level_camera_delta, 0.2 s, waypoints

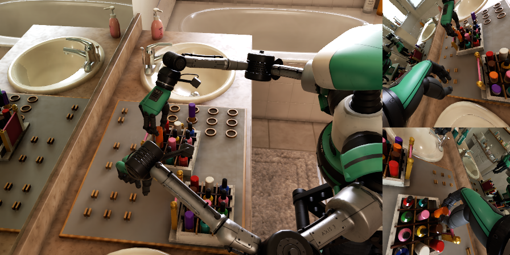R -110 831 999, 0 100 0, -64 0 -77, 17, tips 15 29 124, 24 62 125, 7 61 125, -10 43 56, -22 42 51. L -125 768 696, 0 100 1, 39 1 -92, 14, tips 15 -32 124, 24 -61 125, 6 -61 126, -10 -40 66, -21 -40 59. Base. Camera 972, 0 64 77, 100 1 0

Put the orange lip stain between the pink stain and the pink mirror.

R500524501500500500486t502517495i498491497m500493497r500499500l500500500 L500500500500500500499t500500500i500500500m500500500r500500499l500500499 B500500500
